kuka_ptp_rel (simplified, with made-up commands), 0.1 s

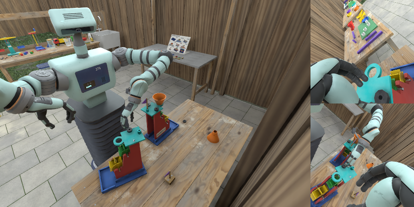R joints 80 76 -42 86 -94 121 96, 437 -282 561, -9 -3 -100, 9 100 -3, 34, tips 13 16 104, 20 63 105, 6 62 105. L joints 88 47 -81 112 98 -49 22, 402 -23 348, 0 -3 -100, -23 97 -3, 40, tips 13 -13 105, 20 -65 106, 6 -66 105. Torso joints 315. Base. Camera 886 -314 867, -57 58 -59, 73 69 -3

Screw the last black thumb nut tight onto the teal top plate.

R: GRIP(33.8)
L: PTP_REL {A1 0.72, A2 1.39, A3 0.32, A4 -0.32, A5 1.58, A6 -0.74, A7 -0.02}
L: GRIP(43.5)
L: SET_thumb({thumb_x 0.1, thumb_y 1.6, thumb_z 0.0})
L: SET_index({index_x 0.0, index_y -1.9, index_z 0.4})
L: SET_middle({middle_x 0.5, middle_y -1.6, middle_z 0.0})
